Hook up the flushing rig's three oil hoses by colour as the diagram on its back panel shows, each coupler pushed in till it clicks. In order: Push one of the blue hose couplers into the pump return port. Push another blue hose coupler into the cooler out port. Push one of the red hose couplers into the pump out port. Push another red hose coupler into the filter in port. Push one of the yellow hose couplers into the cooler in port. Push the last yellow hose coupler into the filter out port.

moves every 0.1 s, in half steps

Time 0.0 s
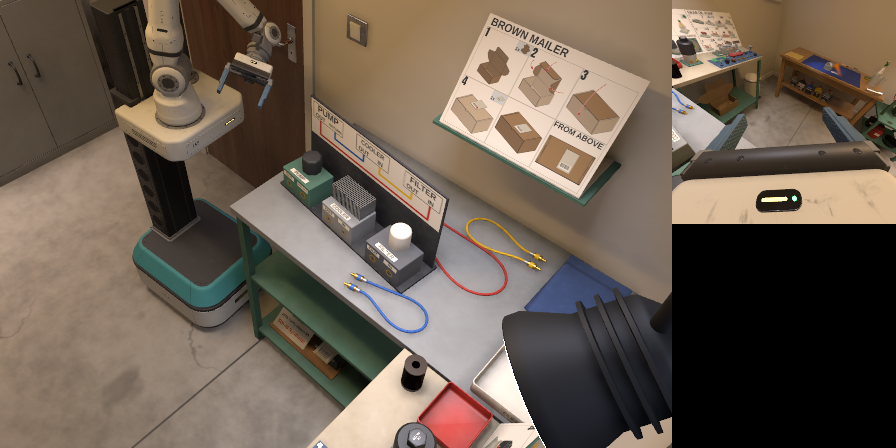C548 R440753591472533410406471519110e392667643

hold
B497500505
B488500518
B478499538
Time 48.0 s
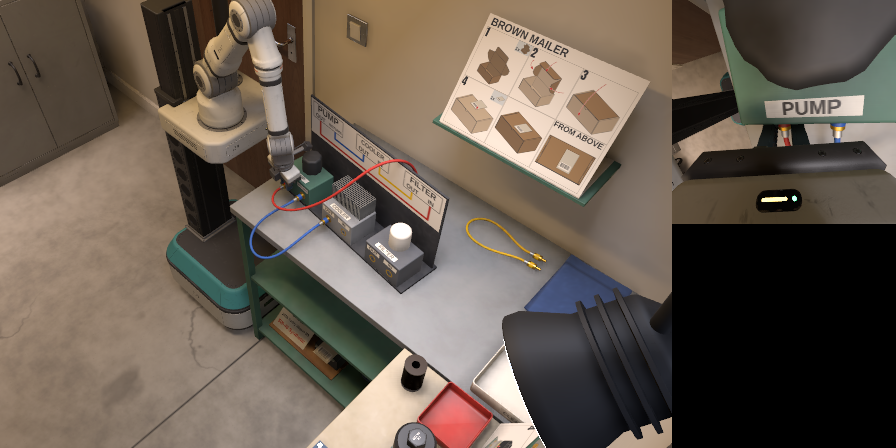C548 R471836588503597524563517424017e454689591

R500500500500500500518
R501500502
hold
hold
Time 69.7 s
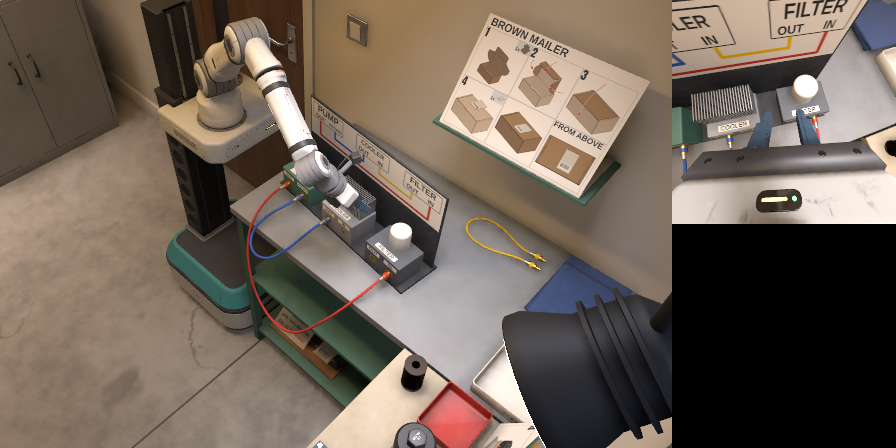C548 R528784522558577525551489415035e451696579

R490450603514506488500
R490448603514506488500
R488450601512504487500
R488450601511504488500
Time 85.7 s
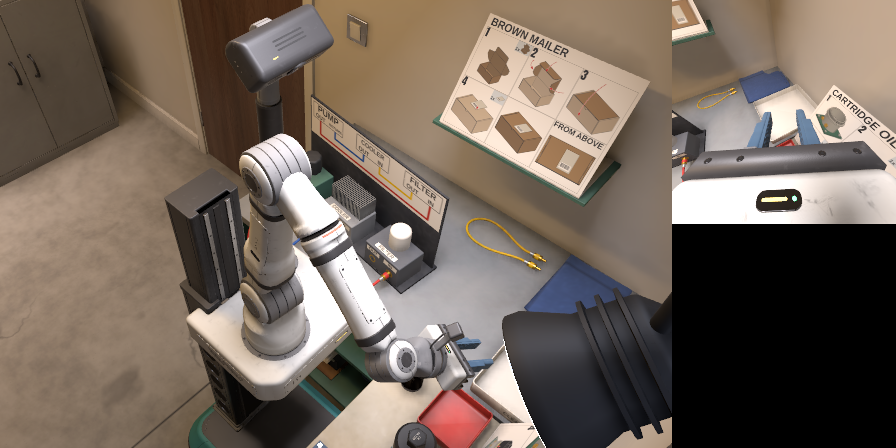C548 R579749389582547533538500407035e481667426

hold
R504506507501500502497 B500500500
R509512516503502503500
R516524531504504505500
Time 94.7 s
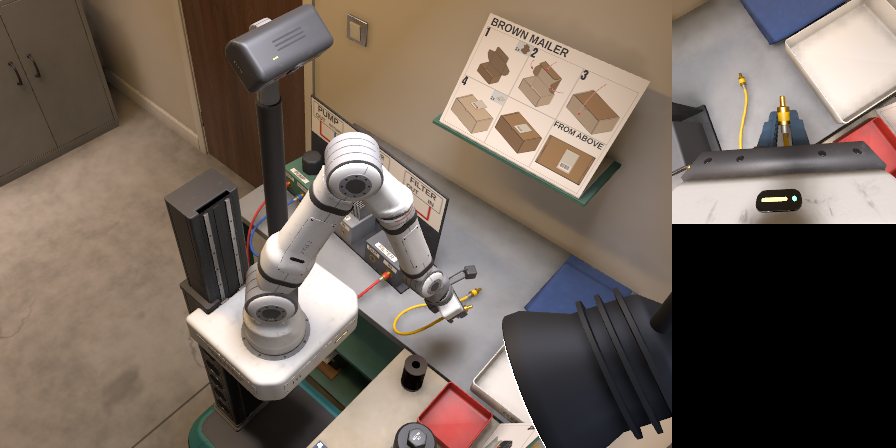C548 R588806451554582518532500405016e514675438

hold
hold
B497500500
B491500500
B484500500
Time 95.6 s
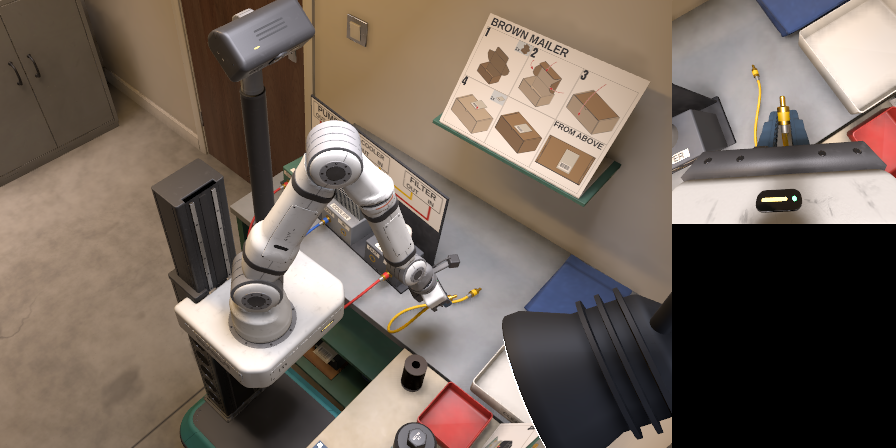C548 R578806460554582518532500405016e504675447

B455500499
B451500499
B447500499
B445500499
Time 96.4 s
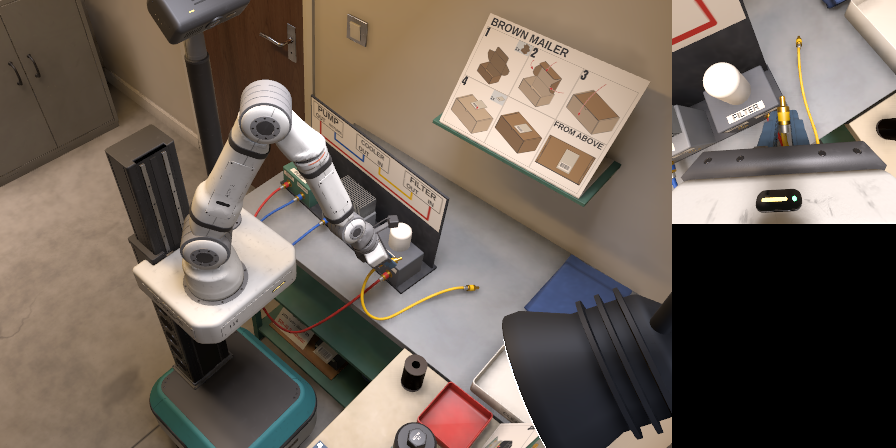C548 R544806490554582518532500405016e470675477

B447501498
B450501498
B454501498
B459501498
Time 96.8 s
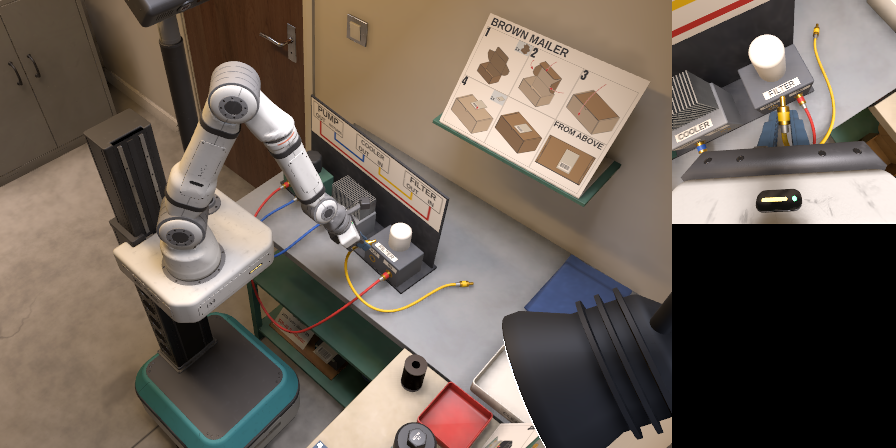C548 R528806505554582518532500405016e455675491

B464501498
B470501499
B476501500
B483501501
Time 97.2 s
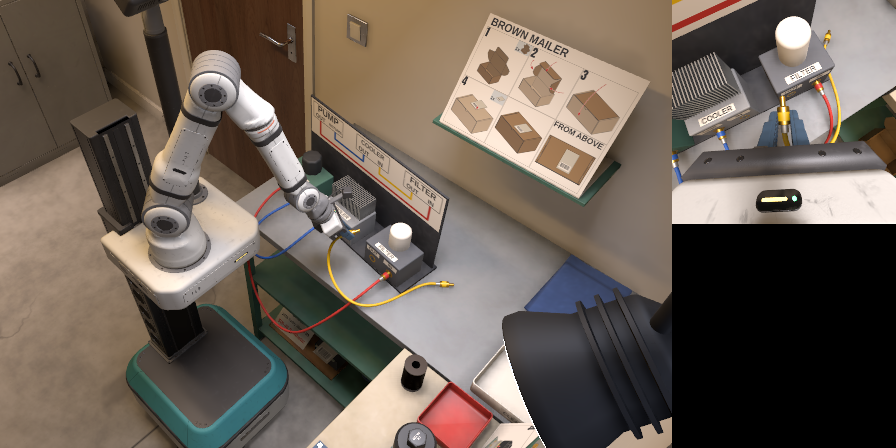C548 R519806513554582518531500405016e445675500

B490501501
hold
hold
R497506503501496502500 B500500500
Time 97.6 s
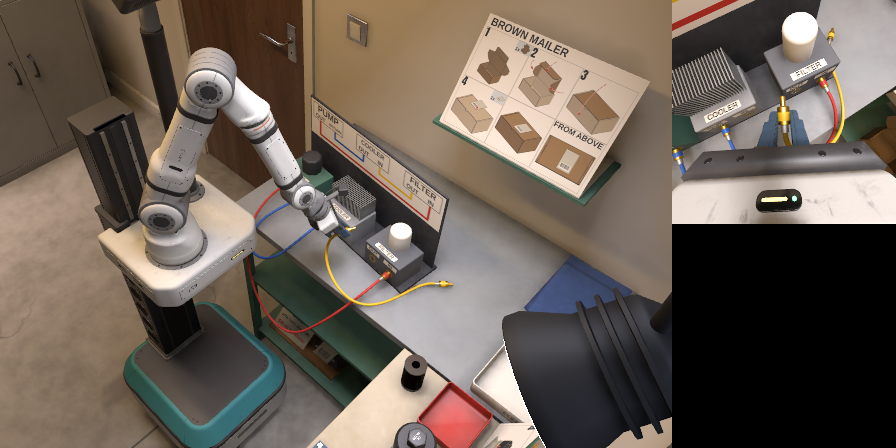C548 R517806515554582518531500405016e443675502

R489516509503492503500
R482530515504488507500
R474546522505482509500
R463562528507474512500
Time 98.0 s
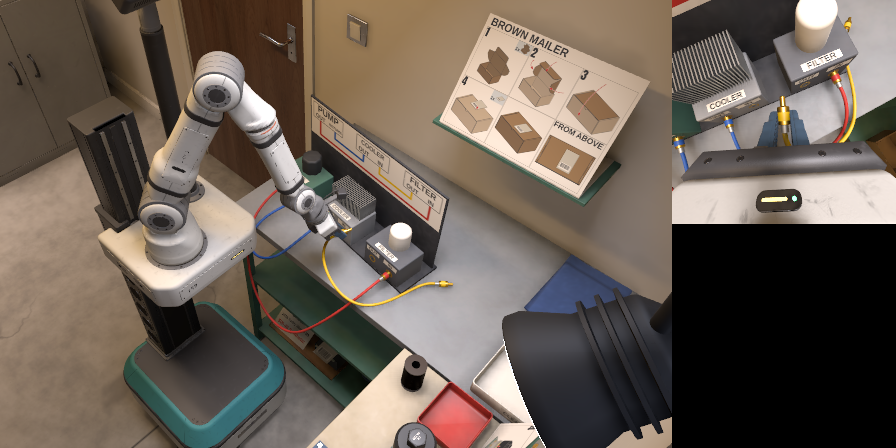C548 R513812518549584525540504408016e448678502

R456572534510468515500
R458572538509468516500
R467568535507472515500
R479556531505478512500
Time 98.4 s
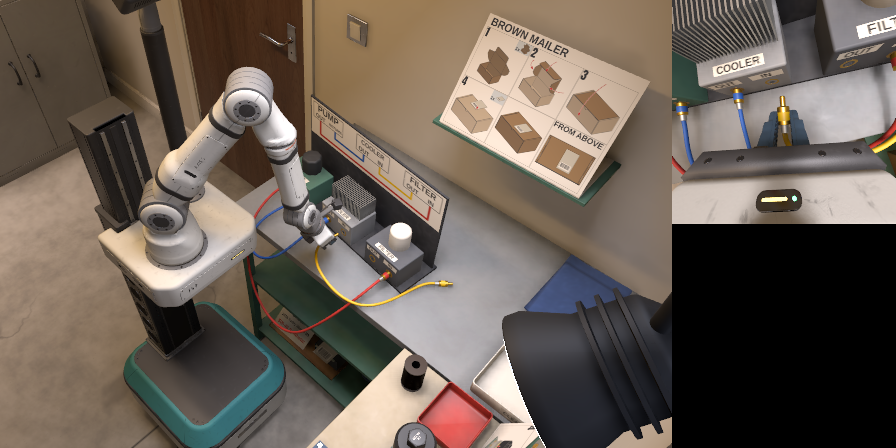C548 R505828525532586539558514420016e463687502

R491544526504486507500
R502530522501492504500
R510518515
R509508508
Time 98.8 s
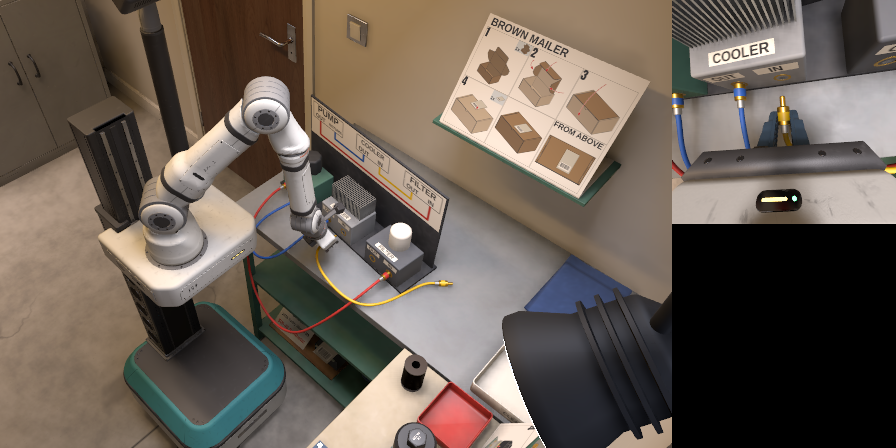C548 R505835530526587542563518425016e470693504

R507504505
hold
hold
hold
R500500500
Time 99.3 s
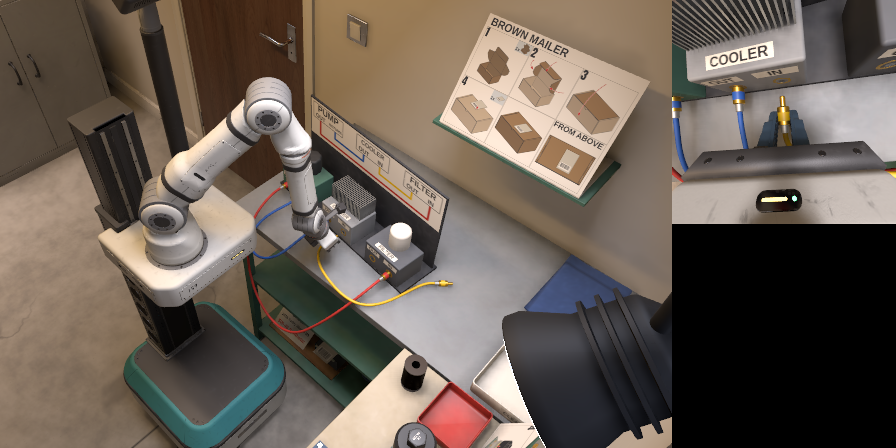C548 R506836531526587542563517425016e471694504

hold
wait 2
R505496503498500501500
R511496507498498504500
R512496508497498505500
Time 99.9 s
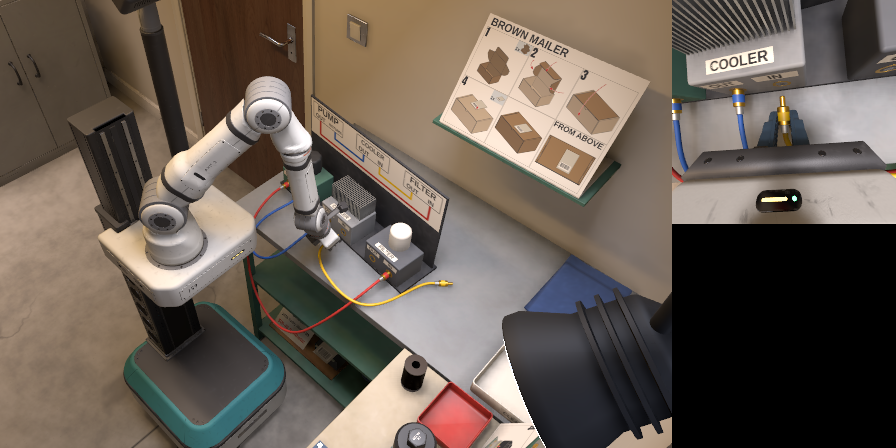C548 R507835531525588541564518425016e470694505

R512496505497498505500
R511496507497500503500
R508498506
R508498506
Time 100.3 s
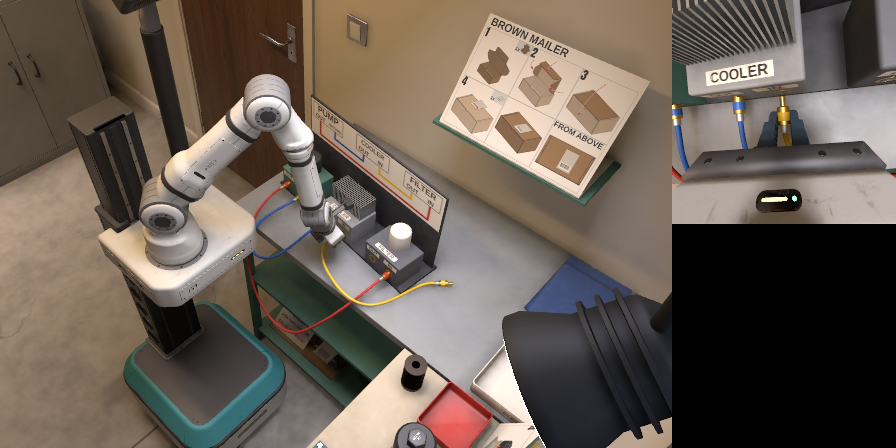C548 R509835533522589540563518425016e470693507

R508500506
R509500508
R509500508
R512498511
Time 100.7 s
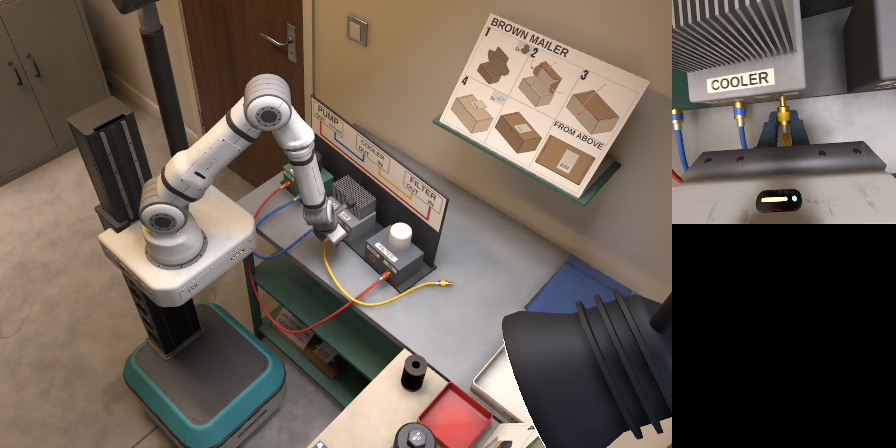C548 R511834534522589540563518425016e470694507

R515500511
R517500514
R517500514
R520500517
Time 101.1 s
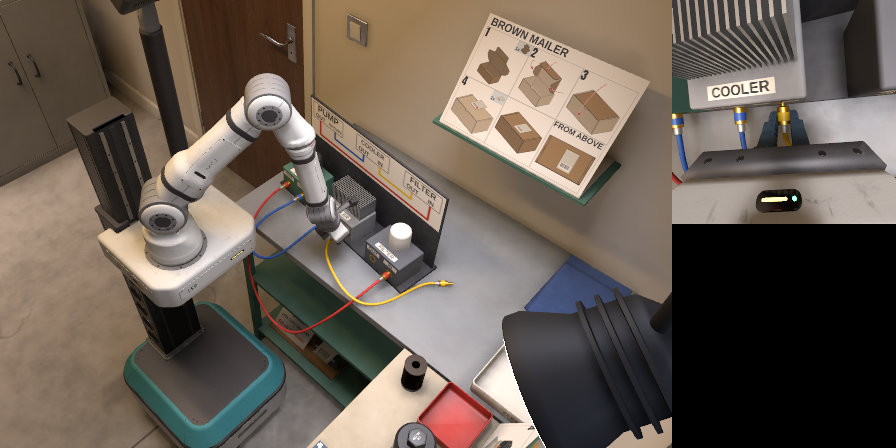C548 R512834535522590539563518425016e471694509

R524500519
R519500516
R520500517
hold
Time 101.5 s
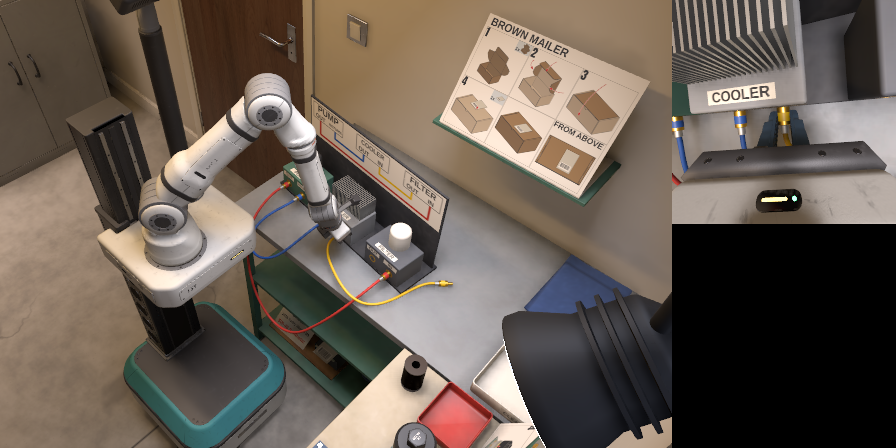C548 R513834536521590538563518424016e471694509

hold
R517500514
R515500511
hold
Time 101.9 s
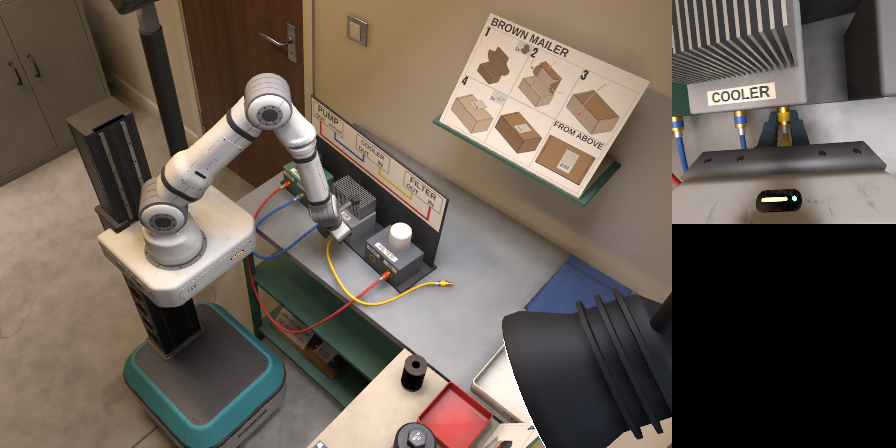C548 R513834536521590538563517424016e471694509

hold
R509500508
R505500503
R500500500
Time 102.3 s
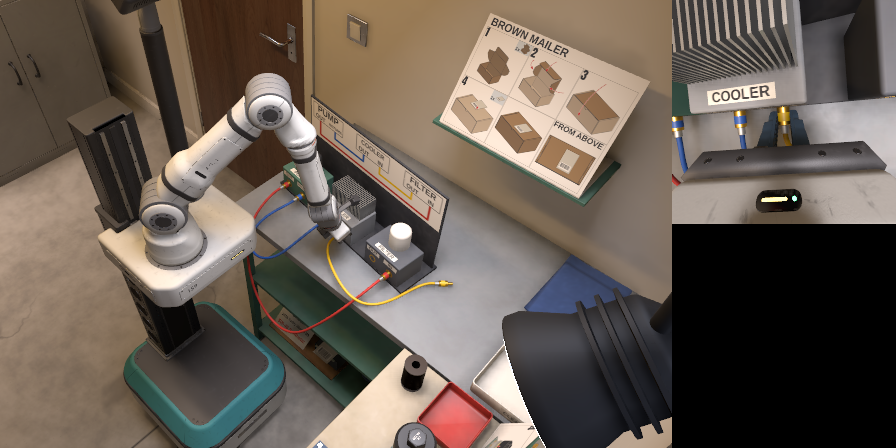C548 R513834536522590539563518425016e471694509

R497500497
hold
hold
R499500498
R500500500500500500518
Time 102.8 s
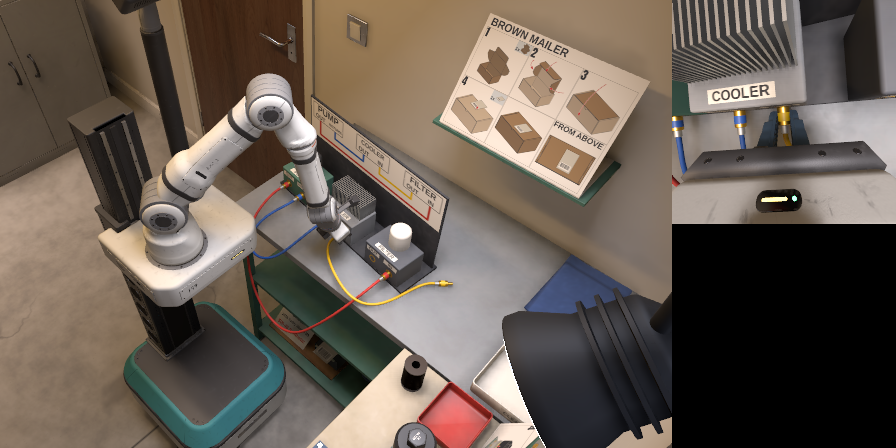C548 R513835536523589540563518425016e471694508

hold
hold
hold
hold
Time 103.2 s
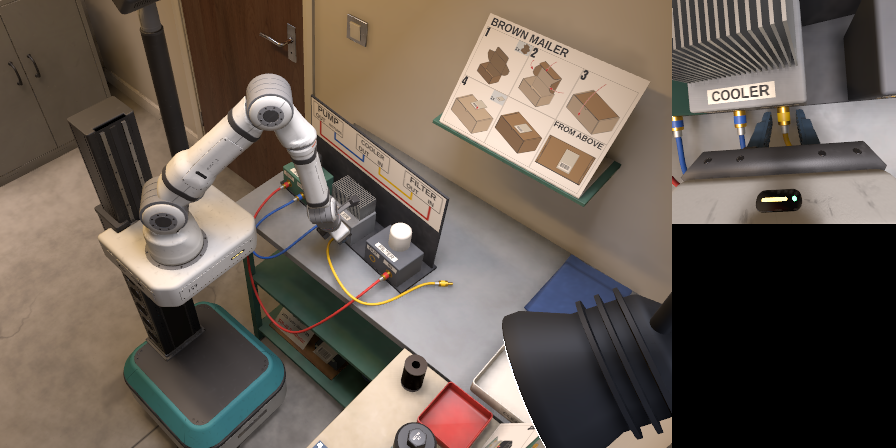C548 R513835536523589540563518425034e471694509

hold
hold
R499494498
R495488494500500500497
R490478488
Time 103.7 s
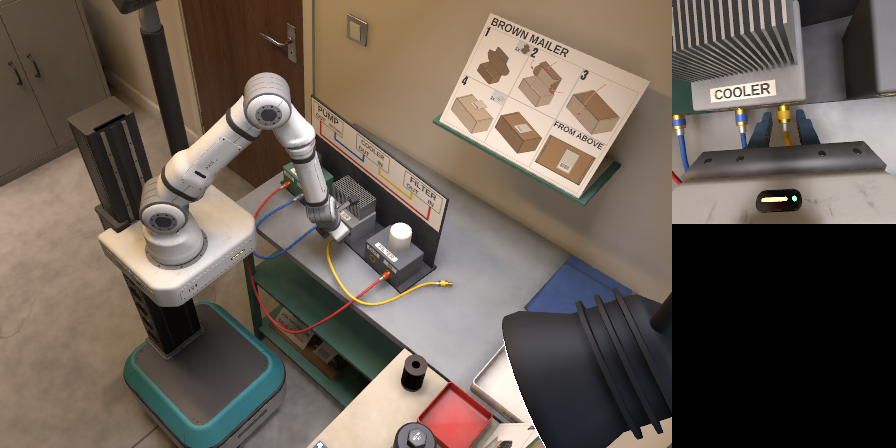C548 R512833535523589540563518425034e470693508

R487472482
R494464471498502501500
R504458458498504501500
R515458443500506503500
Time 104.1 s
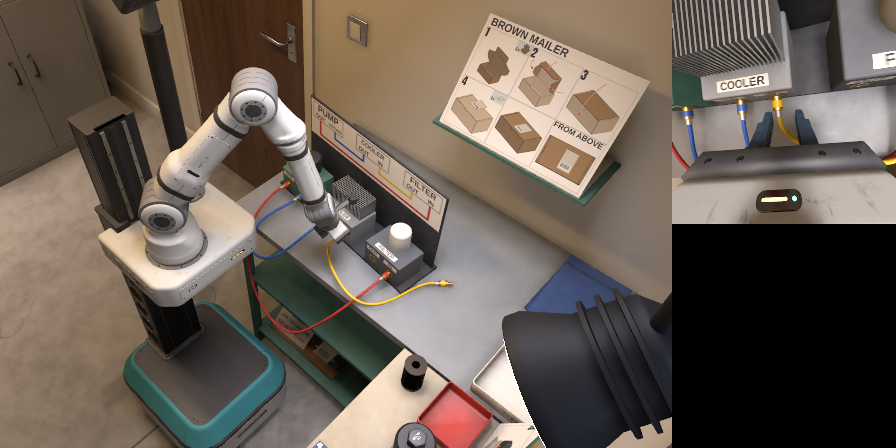C548 R512825528523589539562518423031e463688504

R526460434500510503500
R539462428498512504500
R548462423498512504500
R555468422498512504500
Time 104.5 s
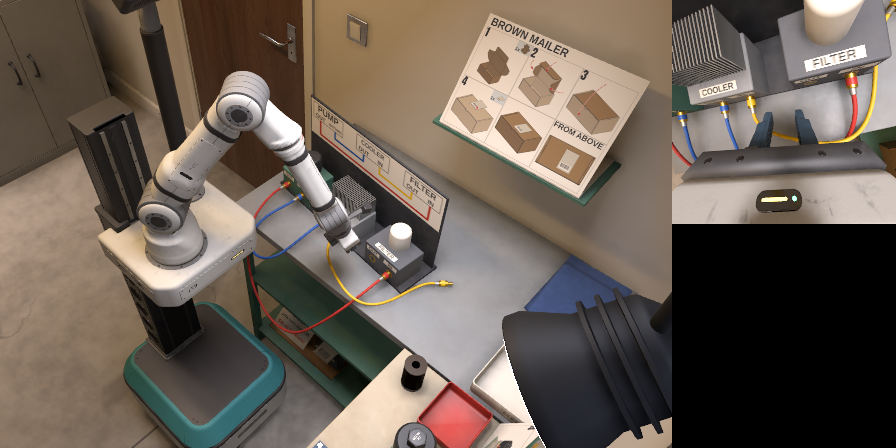C548 R521816512524590536555519418031e459684496

R559472427500512503500
R568480435498512501500
R576486441497514503500
R585492449498514504500
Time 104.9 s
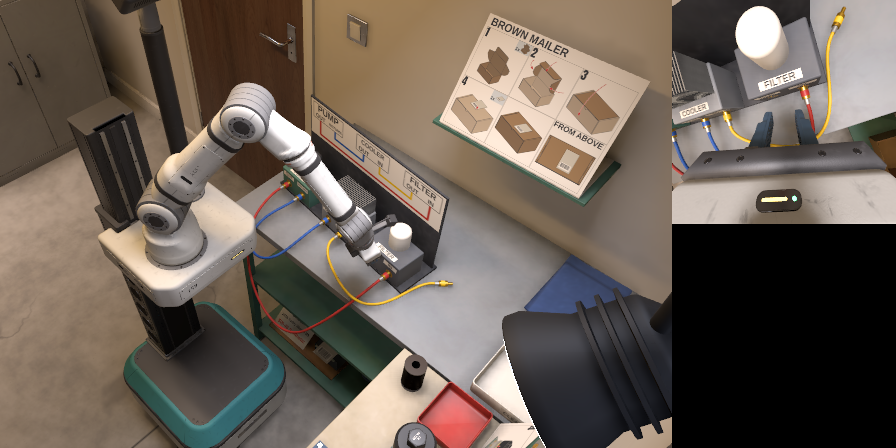C548 R536812498525591533546519413031e462687489

R590498455500512503500
R593500458500512503500
R592502460500514503500
R589506467498514501500
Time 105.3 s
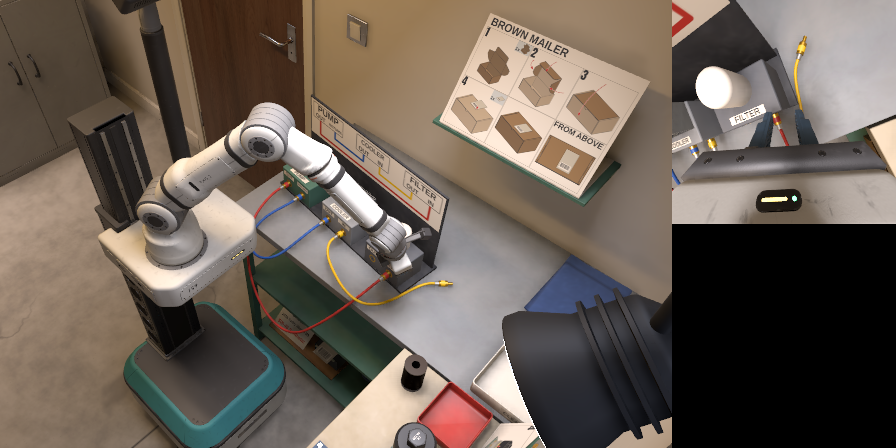C548 R556813489525592531537520409031e472696485

R587514476498512501500
R584524492500512503500
R580534506500512503500
R573544522498512501500
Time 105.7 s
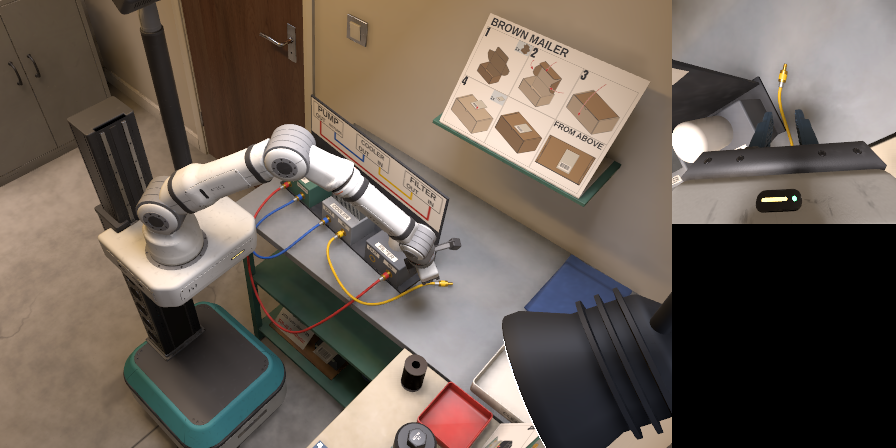C548 R573819488525592528528521406031e482709484

R567550533498512501500
R557546533498512501500
R544538528500510500500
R530526520
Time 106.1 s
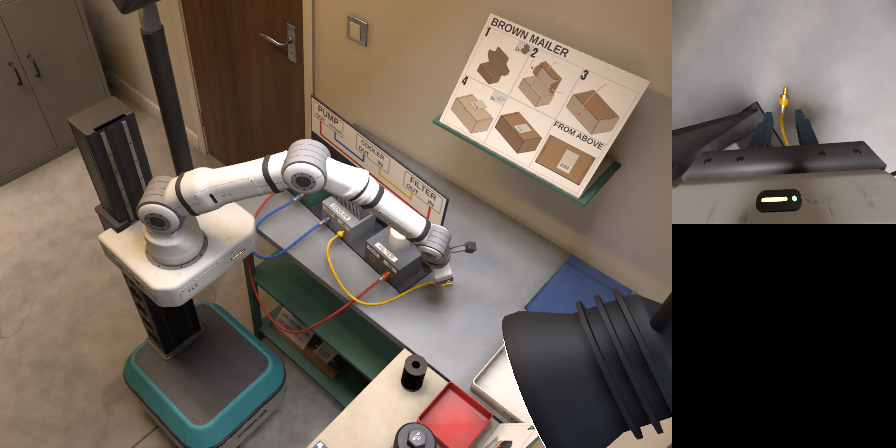C548 R585828495526593526521521404031e491722488

R519516513500502500500
R508508506500502500500
R503502503
hold
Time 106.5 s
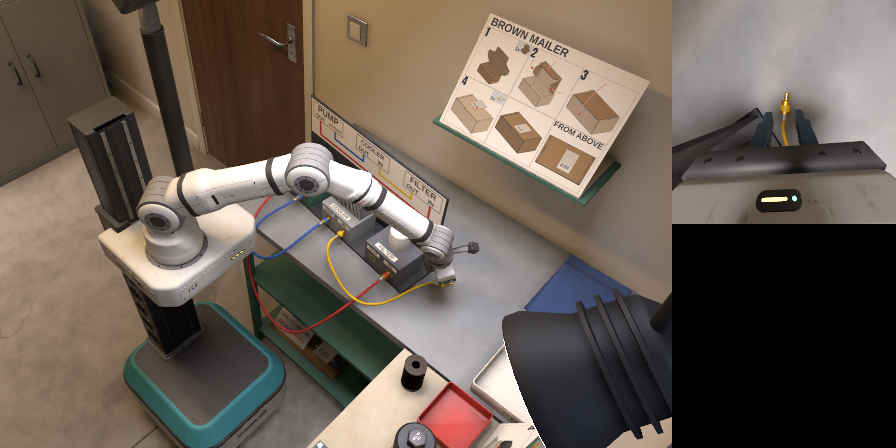C548 R586829496526593526520521404031e493725489

hold
hold
R500506500
R501514502
R504528502
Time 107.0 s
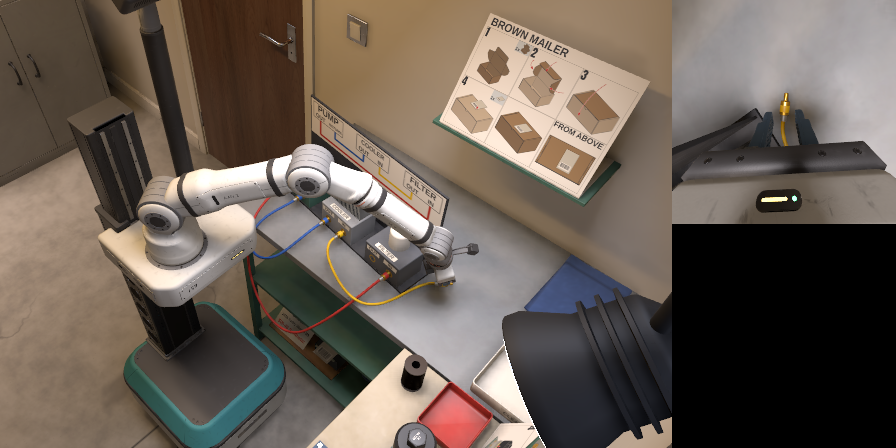C548 R587831496526593526520521404031e493726489

R506536500
R505538503
R504536505
R504530507
